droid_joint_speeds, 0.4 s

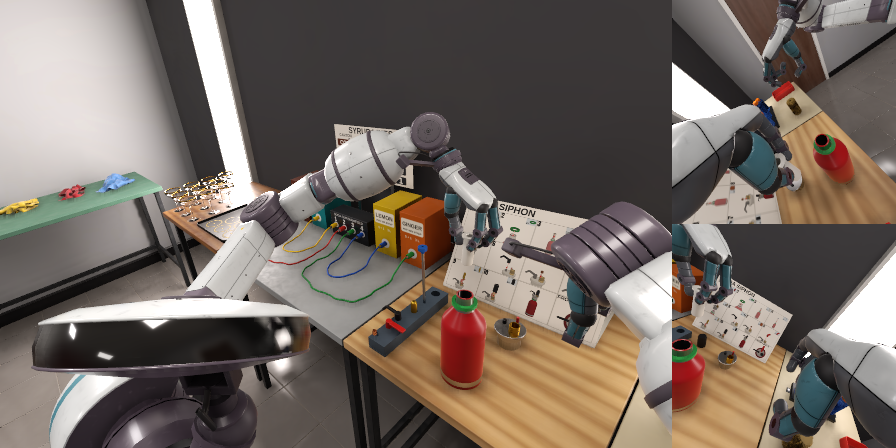R joints 144 63 -73 123 78 -87 60, 668 -226 1155, 13 7 -99, 99 1 13, 33, tips 24 22 137, 24 95 139, 9 54 93. L joints 140 33 -75 80 121 -84 -36, 768 38 1164, 0 0 -100, -1 100 0, 14, tips 21 -39 153, 30 -71 155, 6 -76 155. Torso joints 287. Base. Camera 117 -340 1577, 55 72 -43, 76 -65 -11

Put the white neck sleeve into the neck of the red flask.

[0.01, -0.01, 0.00, -0.01, 0.01, -0.01, 0.00, 0.72, 0.000, 0.000, 0.000, 0.000, 0.000, 0.000, 0.000, 0.000, 0.000, 0.07, 0.05, 0.04, 0.44, 0.01, 0.15, 0.39, 1.00, 0.000, 0.000, 0.000, 0.000, 0.000, 0.000, 0.000, 0.000, 0.000, -0.005, 0.000, 0.000, 0.000]
